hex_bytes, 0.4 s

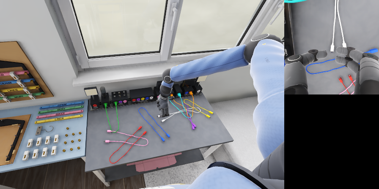R 179 899 620, 1 100 0, 29 0 -96, 24, tips 0 -24 159, 15 22 160, -15 22 160. Base. Head -16 49. Camera 961, 3 75 66, 100 -3 0

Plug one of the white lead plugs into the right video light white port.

84D8009D77F68087B6D79800800800800800800800800800800800800800800
